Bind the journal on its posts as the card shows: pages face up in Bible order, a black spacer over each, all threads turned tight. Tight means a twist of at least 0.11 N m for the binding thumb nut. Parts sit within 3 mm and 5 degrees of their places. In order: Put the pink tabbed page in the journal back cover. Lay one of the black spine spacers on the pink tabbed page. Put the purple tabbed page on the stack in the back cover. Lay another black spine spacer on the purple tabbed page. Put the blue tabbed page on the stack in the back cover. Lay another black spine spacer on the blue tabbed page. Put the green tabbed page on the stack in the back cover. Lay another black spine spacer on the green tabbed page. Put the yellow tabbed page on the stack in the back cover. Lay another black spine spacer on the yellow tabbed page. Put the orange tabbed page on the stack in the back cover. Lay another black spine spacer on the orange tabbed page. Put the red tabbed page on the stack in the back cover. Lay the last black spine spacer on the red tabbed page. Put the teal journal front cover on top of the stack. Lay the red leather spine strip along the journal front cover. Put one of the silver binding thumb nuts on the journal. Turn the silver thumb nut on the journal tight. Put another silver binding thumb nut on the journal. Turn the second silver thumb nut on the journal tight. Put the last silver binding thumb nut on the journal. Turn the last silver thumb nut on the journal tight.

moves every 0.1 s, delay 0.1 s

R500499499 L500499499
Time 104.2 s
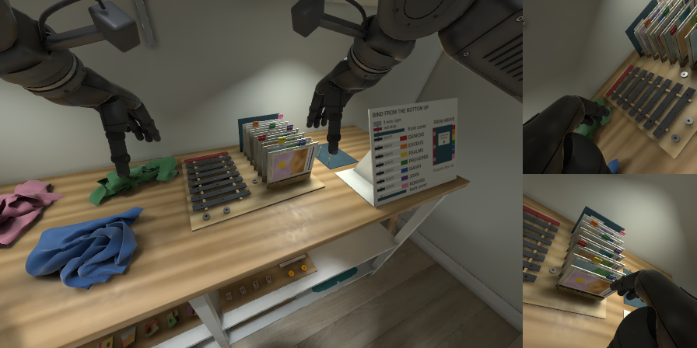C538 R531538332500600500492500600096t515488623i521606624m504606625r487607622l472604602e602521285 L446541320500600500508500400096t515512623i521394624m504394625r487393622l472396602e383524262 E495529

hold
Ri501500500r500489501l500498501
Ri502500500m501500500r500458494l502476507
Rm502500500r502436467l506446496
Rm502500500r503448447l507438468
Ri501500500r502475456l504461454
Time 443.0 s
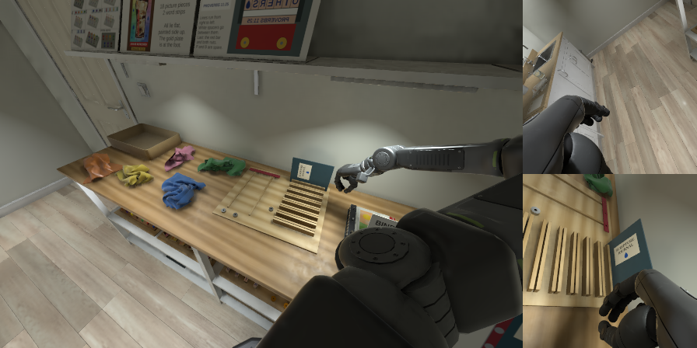C538 R581619377515599502445506583007t515537623i523559624m506559624r490540565l479539558e611531293 L381570216500600500596500471096t515512623i521394624m504394625r487393622l472396602e396554137 E457539

R480488523502518496500
R481488524502519496500
R482487526503520496500
R483486527503520496500
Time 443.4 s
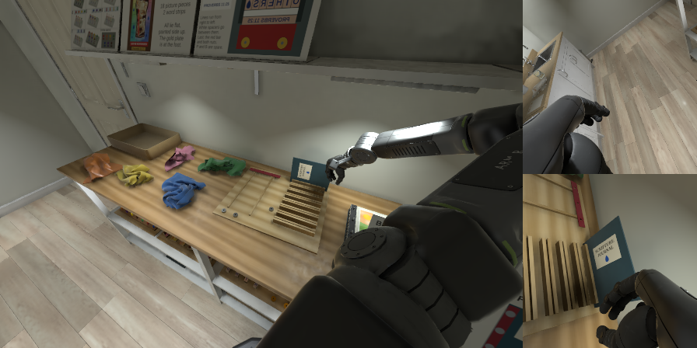C538 R574614386521598500468507595014t515532624i524561625m506561625r490540566l479539560e604523304 L381570216500600500596500471096t515512623i521394624m504394625r487393622l472396602e397554137 E457539

R484486527503519496500
R484486528503519495500
R484485529502519495500
R485485529502519496500
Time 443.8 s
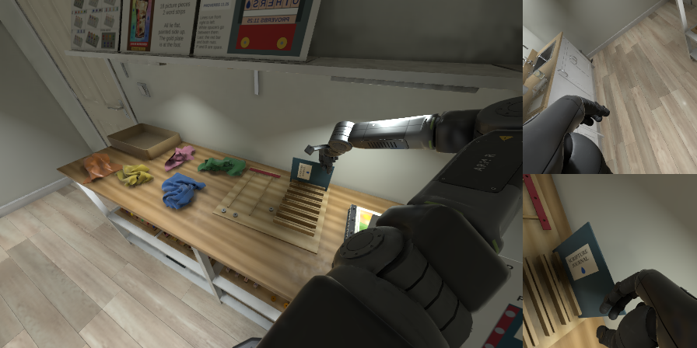C538 R567608398527596497498504600014t515532624i524561625m506561625r490540566l479539560e601534317 L381570216500600500596500471096t515512623i521394624m504394625r487393622l472396602e397554137 E457539

R486484529502518496500
R488484529501518496500
R490483530501518496500
R492488526501517496500
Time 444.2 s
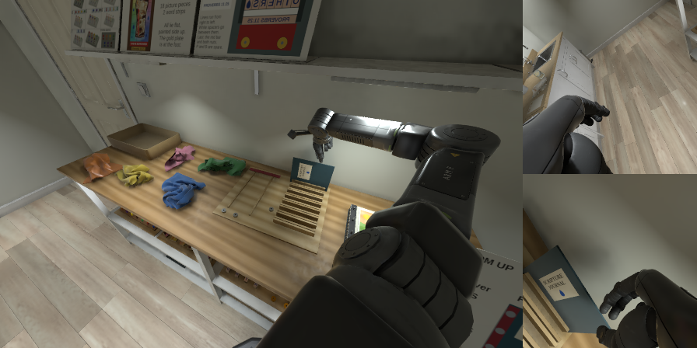C538 R563602408529595492521502598014t515532624i524561625m506561625r490540566l479539560e597548326 L381570216500600500596500471096t515512623i521394624m504394625r487393622l472396602e397554137 E457539

R493494522500515497500
R493503517500511497500
R494511512500507497500
R497514506501503498500
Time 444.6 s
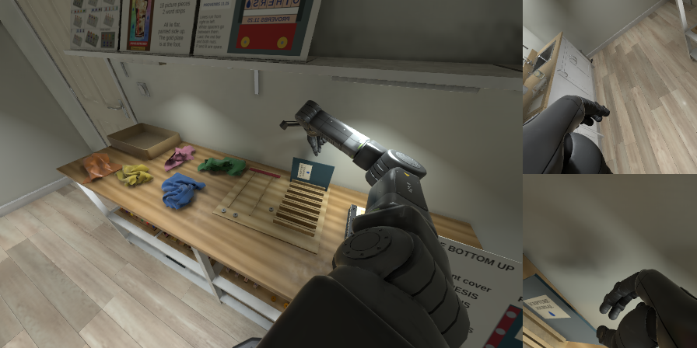C538 R561601416530594486539501592014t515532624i524561625m506561625r490540566l479539560e584569337 L381570216500600500596500471096t515512623i521394624m504394625r487393622l472396602e397554137 E457539

R499511502501501499500
R500506501
hold
hold
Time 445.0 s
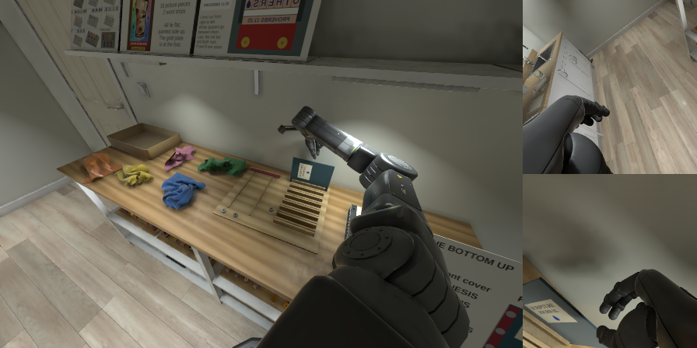C538 R560606417531594486541500591014t515532624i524561625m506561625r490540566l479539560e581572338 L381570216500600500596500471096t515512623i521394624m504394625r487393622l472396602e397554137 E457539

hold
hold
Re503492500
Re504485501
hold
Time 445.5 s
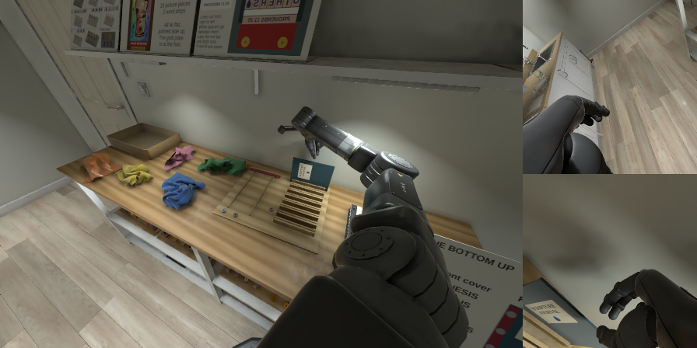C538 R560606417531594486541500591014t515532624i524561625m506561625r490540566l479539560e581571338 L381570216500600500596500471096t515512623i521394624m504394625r487393622l472396602e397554137 E457539

Re503488500
Re503488500
Re502487501
hold
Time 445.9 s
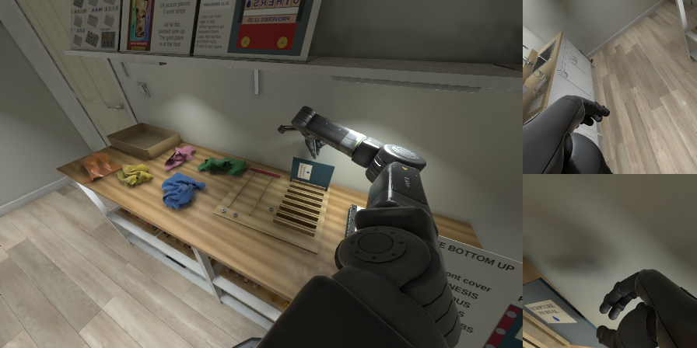C538 R560605417531594486541500591014t515532624i524561625m506561625r490540566l479539560e582566338 L381570216500600500596500471096t515512623i521394624m504394625r487393622l472396602e397554137 E457539

hold
hold
R499503499
R499508499
